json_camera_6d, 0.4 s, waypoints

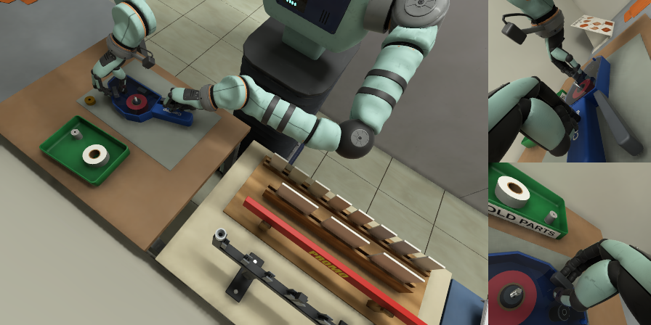R -346 -194 697, -13 45 88, -90 32 -30, 16, tips 13 25 103, 18 54 105, 5 54 104. L -192 -143 705, -55 34 76, 83 28 48, 0, tips 18 -37 68, 14 -42 105, 5 -37 63. Base. Camera 1483, 14 -43 -89
{"right": {"position": [-0.346, -0.194, 0.697], "rotation": [0.420, 0.830, -0.366, -0.898, 0.323, -0.297], "gripper": 0.016, "thumb": [0.013, 0.025, 0.103], "index": [0.018, 0.054, 0.105], "middle": [0.005, 0.054, 0.104]}, "left": {"position": [-0.192, -0.143, 0.705], "rotation": [0.050, -0.895, 0.443, 0.832, 0.283, 0.477], "gripper": 0.000, "thumb": [0.018, -0.037, 0.068], "index": [0.014, -0.042, 0.105], "middle": [0.005, -0.037, 0.063]}, "base": [0.000, 0.000, 0.000]}

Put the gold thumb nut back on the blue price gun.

{"right": {"position": [-0.354, -0.202, 0.673], "rotation": [0.535, 0.780, -0.324, -0.835, 0.431, -0.341], "gripper": 0.028, "thumb": [0.012, 0.018, 0.104], "index": [0.019, 0.061, 0.106], "middle": [0.005, 0.061, 0.105]}, "left": {"position": [-0.196, -0.137, 0.714], "rotation": [0.047, -0.894, 0.445, 0.840, 0.276, 0.466], "gripper": 0.000, "thumb": [0.018, -0.037, 0.068], "index": [0.013, -0.047, 0.106], "middle": [0.005, -0.036, 0.062]}, "base": [0.000, 0.000, 0.000]}
